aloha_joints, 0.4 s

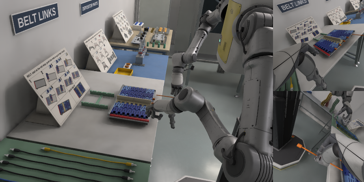R joints 8 74 -70 131 55 -29 -35, 258 -259 43, -3 0 -100, 3 100 0, 0, tips 17 41 134, 18 57 136, 7 47 72, -11 45 64. L joints 3 51 -70 136 -15 -55 71, 333 105 125, 0 -26 -97, -93 36 -10, 104, tips 9 10 133, 26 -110 135, 7 -113 135, -11 -44 71. Torso joints 941. Base. Camera 330 960 729, 13 -87 -48, -98 -18 6
[0.050, 0.892, -1.219, 2.377, -0.263, -0.968, 1.241, 1.00, 0.009, 0.010, 0.133, 0.026, -0.110, 0.135, 0.007, -0.113, 0.135, -0.011, -0.044, 0.071, 0.137, 1.285, -1.216, 2.286, 0.960, -0.513, -0.606, 0.00, 0.017, 0.041, 0.134, 0.018, 0.057, 0.136, 0.007, 0.047, 0.072, -0.011, 0.045, 0.064, 0.941, 0.000, 0.000, 0.000]

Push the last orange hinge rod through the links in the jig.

[0.050, 0.892, -1.218, 2.377, -0.263, -0.968, 1.241, 1.00, 0.009, 0.011, 0.133, 0.026, -0.113, 0.135, 0.007, -0.113, 0.135, -0.011, -0.043, 0.071, 0.160, 1.273, -1.214, 2.271, 0.981, -0.523, -0.598, 0.00, 0.017, 0.046, 0.132, 0.019, 0.051, 0.133, 0.007, 0.047, 0.072, -0.011, 0.045, 0.064, 0.941, 0.000, 0.000, 0.000]
